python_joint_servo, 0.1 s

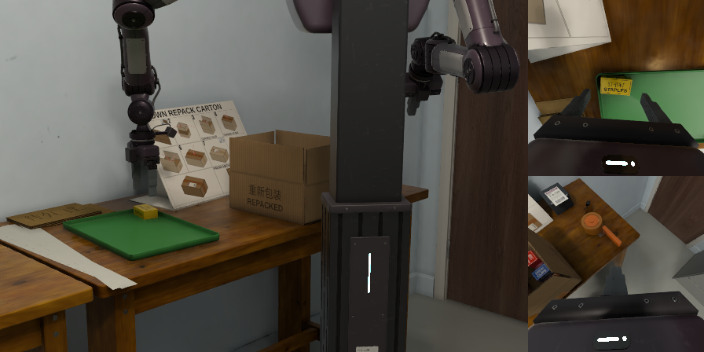R joints -37 6 1 134 -4 -59 4, 396 -233 284, 62 -1 -79, 6 -100 6, 0. L joints 44 61 -86 62 -48 -2 28, 395 490 81, -1 0 -100, -88 -47 1, 92. Torso joints 925. Base. Camera -1512 312 520, 97 -7 -21, -8 -100 0
right.servo_j([-0.646, 0.096, 0.021, 2.337, -0.068, -1.021, 0.063])
right.gripper.move(0.000)
left.servo_j([0.766, 1.063, -1.495, 1.083, -0.836, -0.038, 0.483])
left.gripper.move(0.092)
torso.move(0.925)
base.move(0.000, 0.000, 0.000)

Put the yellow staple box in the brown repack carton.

left.servo_j([0.734, 0.988, -1.506, 0.973, -0.791, -0.012, 0.457])
